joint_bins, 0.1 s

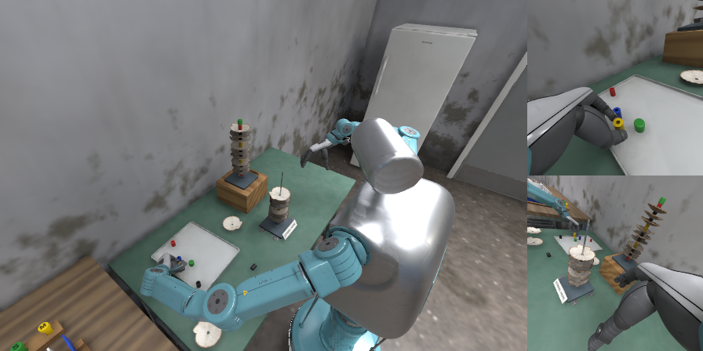R joints 105 81 -87 122 106 -57 11, 431 -253 266, -17 25 -95, 83 55 0, 96, tips 15 -13 123, 24 106 124, 7 106 125. L joints 59 54 -58 47 121 -50 -31, 589 428 40, -5 -50 -87, -99 11 0, 4, tips 16 -33 124, 16 -60 125, 7 -44 68. Torso joints 249. Base. Camera 5 625 930, 51 -60 -61, -74 -67 4

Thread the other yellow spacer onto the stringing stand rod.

128 128 128 128 128 128 128 255 128 128 128 128 128 128 128 128 128 132 136 126 145 122 127 143 0 128 128 128 128 128 128 128 128 128 128 128 128 128
